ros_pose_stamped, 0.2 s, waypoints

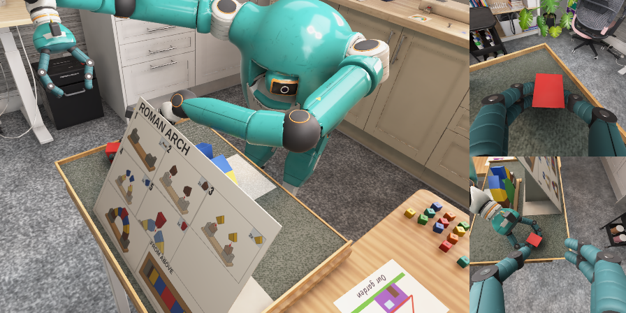R 609 -299 227, 16 57 -81, 96 -27 0, 53, tips 0 -36 145, 12 34 147, -12 35 147. L 573 -215 48, 52 -56 -64, -73 -68 0, 37, tips 0 28 146, 12 -26 147, -12 -26 147. Base. Camera 995 423 648, -65 -41 -64, -58 81 8
right_pose: {position: {x: 0.6093, y: -0.2995, z: 0.2270}, orientation: {x: -0.757, y: -0.575, z: -0.247, w: 0.188}}
right_gripper: {position: 0.0531}
right_thumb: {thumb_x: 0.0000, thumb_y: -0.0357, thumb_z: 0.1451}
right_index: {index_x: 0.0115, index_y: 0.0343, index_z: 0.1465}
right_middle: {middle_x: -0.0115, middle_y: 0.0345, middle_z: 0.1469}
left_pose: {position: {x: 0.5726, y: -0.2151, z: 0.0479}, orientation: {x: 0.831, y: -0.361, z: 0.387, w: 0.170}}
left_gripper: {position: 0.0372}
left_thumb: {thumb_x: 0.0000, thumb_y: 0.0283, thumb_z: 0.1455}
left_index: {index_x: 0.0115, index_y: -0.0261, index_z: 0.1468}
left_middle: {middle_x: -0.0115, middle_y: -0.0261, middle_z: 0.1468}
base: {forward: 0.0000, left: 0.0000, turn_left: 0.000}

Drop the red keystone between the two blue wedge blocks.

right_pose: {position: {x: 0.6092, y: -0.2995, z: 0.2269}, orientation: {x: -0.757, y: -0.575, z: -0.247, w: 0.188}}
right_gripper: {position: 0.0536}
right_thumb: {thumb_x: 0.0000, thumb_y: -0.0360, thumb_z: 0.1452}
right_index: {index_x: 0.0115, index_y: 0.0347, index_z: 0.1466}
right_middle: {middle_x: -0.0115, middle_y: 0.0349, middle_z: 0.1469}
left_pose: {position: {x: 0.5726, y: -0.2151, z: 0.0539}, orientation: {x: 0.830, y: -0.363, z: 0.387, w: 0.169}}
left_gripper: {position: 0.0212}
left_thumb: {thumb_x: 0.0000, thumb_y: 0.0178, thumb_z: 0.1425}
left_index: {index_x: 0.0115, index_y: -0.0192, index_z: 0.1443}
left_middle: {middle_x: -0.0115, middle_y: -0.0187, middle_z: 0.1443}
